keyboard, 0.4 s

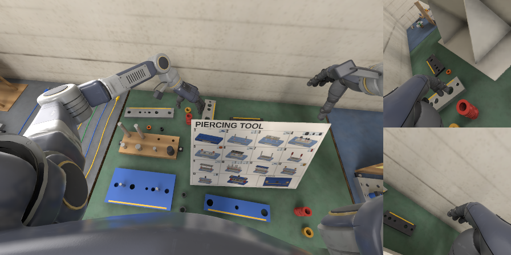R 352 369 288, 0 100 0, 14 0 99, 96, tips 15 -12 123, 21 106 124, 4 106 125, -13 107 122, -28 104 102. L -10 609 418, 0 100 -2, -97 0 23, 82, tips 15 2 124, 24 -95 125, 6 -95 125, -10 -40 66, -21 -39 59. Base. Head 8 62. Camera 694, 0 88 47, 100 0 0

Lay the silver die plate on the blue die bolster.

R> d1 L> d76 f21 w17 q2
